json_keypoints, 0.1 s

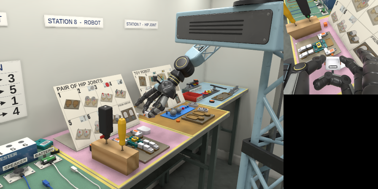R 554 107 131, 4 66 -75, 100 -7 -1, 40, tips 0 -27 176, 30 90 178, 0 37 180, -30 -25 119. Camera -384 599 510, 87 -42 -27, -43 -90 1
{"arm": {"points": [550.0, 28.2, 220.6, 524.3, 109.5, 131.0, 584.6, 105.5, 130.4], "thumb": [0.0, -26.6, 175.5], "index": [30.3, 90.1, 178.2], "middle": [0.0, 37.2, 179.9], "ring": [-30.3, -25.2, 118.8]}}

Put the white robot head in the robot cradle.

{"arm": {"points": [549.2, 48.6, 223.6, 535.1, 129.9, 133.6, 580.5, 124.8, 133.5], "thumb": [0.0, -14.1, 171.5], "index": [30.3, 90.0, 178.2], "middle": [0.0, 19.0, 176.0], "ring": [-30.3, -25.2, 118.6]}}
